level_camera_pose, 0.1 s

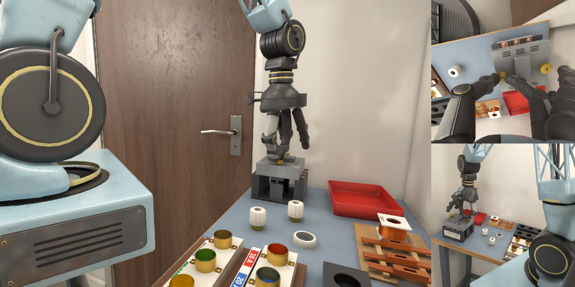R 168 127 616, 3 100 2, 64 -3 76, 8, tips 0 -18 174, 30 113 166, 0 13 176, -30 113 166. Camera 264, 0 17 99, 100 0 0
R542532404503600502564497576008t500500500i500500500m500500500r500500500

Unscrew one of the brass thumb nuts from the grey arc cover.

R542532404501600503533497594000t500505498i500496503m500492497r500496503
